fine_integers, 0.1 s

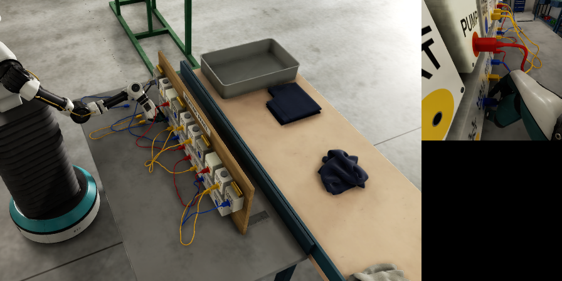R 580 -527 70, 56 -30 -77, -47 -89 0, 13, tips 10 28 123, 15 67 125, 7 44 64, -10 42 58, -22 41 53. Base. Camera -306 -1784 1506, 49 49 -72, 74 -67 4
57951,-52662,6964,27329,-6727,9727,1318,1024,2773,12296,1529,6748,12526,681,4432,6439,-1036,4171,5827,-2194,4090,5282,0,0,0

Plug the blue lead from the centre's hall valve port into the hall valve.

57050,-52532,7257,27647,-6046,9825,1612,1358,2549,12372,1455,6810,12474,581,4432,7039,-1036,4071,6427,-2094,3890,5681,-23,4,-6
